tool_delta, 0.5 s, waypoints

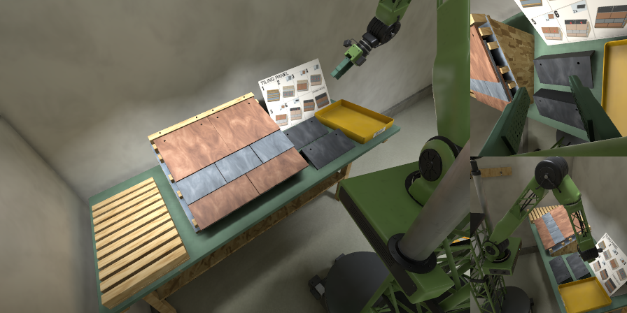R 394 470 1021, -68 73 1, 57 52 64, 54. Camera 712, -10 65 75, 99 15 0

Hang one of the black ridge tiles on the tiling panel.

R413603646500500500500
